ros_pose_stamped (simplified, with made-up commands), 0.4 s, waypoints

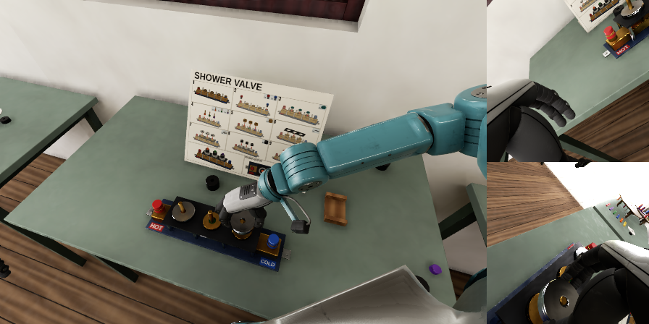R 340 -98 118, 0 0 -100, 42 91 0, 51, tips 16 12 124, 24 77 125, 7 78 125. L 341 390 154, 0 0 -100, -90 44 0, 56, tips 15 -11 124, 24 -82 126, 6 -83 125. Base. Head -19 50. Camera 110 -24 622, 61 -20 -77, -32 -95 0
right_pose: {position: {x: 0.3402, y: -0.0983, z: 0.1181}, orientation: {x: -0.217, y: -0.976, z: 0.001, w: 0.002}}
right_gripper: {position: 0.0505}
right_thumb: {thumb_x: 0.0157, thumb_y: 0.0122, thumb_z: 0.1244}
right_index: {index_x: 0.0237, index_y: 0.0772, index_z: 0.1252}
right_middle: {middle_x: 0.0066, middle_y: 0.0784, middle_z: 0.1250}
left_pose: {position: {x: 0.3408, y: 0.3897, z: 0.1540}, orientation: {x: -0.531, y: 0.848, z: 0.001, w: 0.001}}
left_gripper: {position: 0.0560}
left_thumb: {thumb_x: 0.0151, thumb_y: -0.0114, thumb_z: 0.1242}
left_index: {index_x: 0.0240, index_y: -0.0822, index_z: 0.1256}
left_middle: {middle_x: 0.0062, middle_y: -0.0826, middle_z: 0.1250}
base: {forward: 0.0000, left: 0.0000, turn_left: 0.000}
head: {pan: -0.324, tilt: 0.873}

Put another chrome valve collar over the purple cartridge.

right_pose: {position: {x: 0.3397, y: -0.0976, z: 0.0844}, orientation: {x: -0.217, y: -0.976, z: 0.001, w: 0.002}}
right_gripper: {position: 0.0359}
right_thumb: {thumb_x: 0.0164, thumb_y: 0.0283, thumb_z: 0.1225}
right_index: {index_x: 0.0228, index_y: 0.0689, index_z: 0.1242}
right_middle: {middle_x: 0.0064, middle_y: 0.0691, middle_z: 0.1231}
left_pose: {position: {x: 0.3409, y: 0.3895, z: 0.1540}, orientation: {x: -0.531, y: 0.848, z: 0.001, w: 0.002}}
left_gripper: {position: 0.0557}
left_thumb: {thumb_x: 0.0157, thumb_y: -0.0108, thumb_z: 0.1242}
left_index: {index_x: 0.0240, index_y: -0.0820, index_z: 0.1256}
left_middle: {middle_x: 0.0062, middle_y: -0.0829, middle_z: 0.1255}
